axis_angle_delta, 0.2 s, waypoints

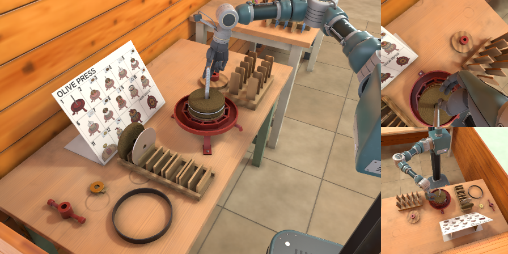R 592 -267 208, 10 69 -71, 10 -72 -68, 15, tips 15 33 124, 24 62 125, 6 63 125, -10 40 66, -21 39 60. Base. Camera 320 700 838, 24 -71 -67, -94 -33 1

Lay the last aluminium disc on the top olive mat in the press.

position: 2.2 2.6 0.9; rotation: -0.59 -0.51 0.62 8.8; gripper: 0.7; thumb: 0.0 0.0 0.1; index: 0.0 0.1 0.0; middle: 0.0 -0.1 0.0; ring: 0.0 0.0 0.1; little: 0.0 -0.1 0.0
base: 0.0 0.0 0.0
